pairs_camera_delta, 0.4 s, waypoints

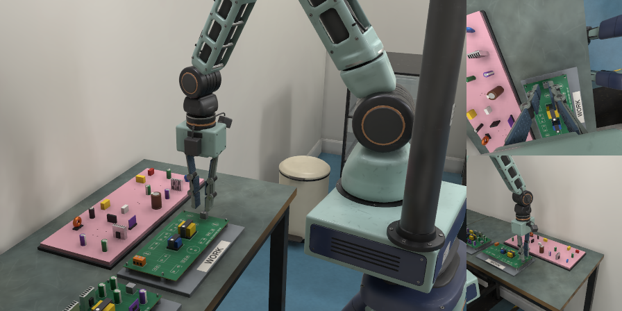R -70 101 1243, -1 92 39, 92 16 -36, 21. Base. Camera 630, 0 -92 -39

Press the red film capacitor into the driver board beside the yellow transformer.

position x=-73 y=-51 z=+106 rotation rx=+0.0 ry=+0.1 rz=-0.2
